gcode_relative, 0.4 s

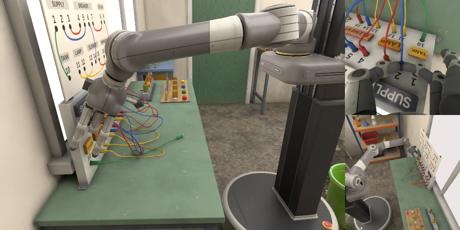R 827 287 179, 50 -33 -80, 8 94 -34, 4, tips 0 -17 158, 30 95 176, 0 11 161, -30 94 176. Camera 623 925 479, -5 -91 -41, -100 8 -4

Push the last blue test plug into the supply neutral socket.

G91 G1 X-3.9 Y-0.8 Z-1.5 A0.0 B0.0 C0.0 S14.9
M100 (thumb) 0.0 -12.1 3.4
M100 (index) 0.0 4.4 -1.5
M100 (middle) 0.0 17.8 6.0
M100 (ring) 0.0 3.4 -1.4
